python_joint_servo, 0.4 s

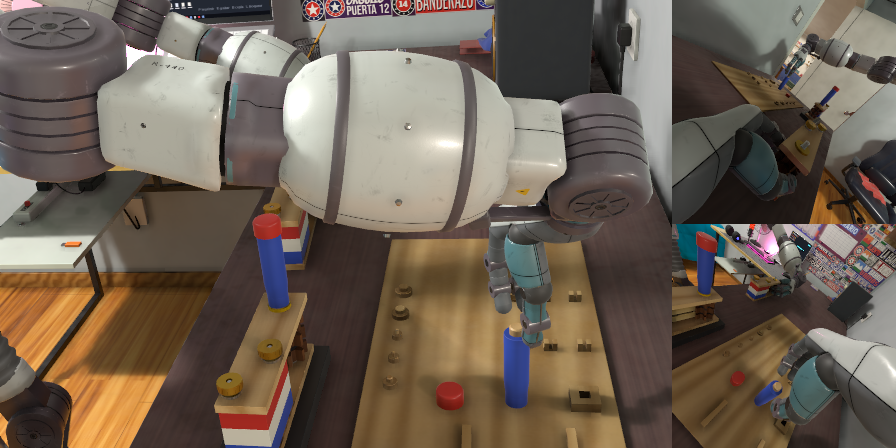R joints 85 31 -80 32 118 -84 -100, 834 -348 134, 0 0 -100, -8 100 0, 42, tips 22 26 153, 33 89 154, 9 89 154. L joints 54 45 -67 65 142 -74 -34, 580 199 44, -69 -61 -38, -67 74 1, 38, tips 21 -28 153, 30 -85 154, 5 -88 155. Torso joints 549. Base. Camera 667 -1069 634, -2 89 -46, 100 -2 -10
right.servo_j([1.483, 0.540, -1.395, 0.551, 2.063, -1.464, -1.748])
right.gripper.move(0.042)
right.move_thumb(0.022, 0.026, 0.153)
right.move_index(0.033, 0.089, 0.154)
right.move_middle(0.009, 0.089, 0.154)
left.servo_j([0.941, 0.782, -1.163, 1.140, 2.475, -1.291, -0.593])
left.gripper.move(0.038)
left.move_thumb(0.021, -0.028, 0.153)
left.move_index(0.030, -0.085, 0.154)
left.move_middle(0.005, -0.088, 0.155)
torso.move(0.549)
base.move(0.000, 0.000, 0.000)

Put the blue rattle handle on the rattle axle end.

right.servo_j([1.468, 0.543, -1.389, 0.561, 2.060, -1.449, -1.746])
right.gripper.move(0.043)
right.move_thumb(0.021, 0.026, 0.153)
right.move_index(0.034, 0.089, 0.154)
left.servo_j([0.942, 0.782, -1.163, 1.140, 2.474, -1.290, -0.593])
left.gripper.move(0.023)
left.move_thumb(0.021, -0.039, 0.151)
left.move_index(0.030, -0.079, 0.153)
left.move_middle(0.005, -0.083, 0.153)
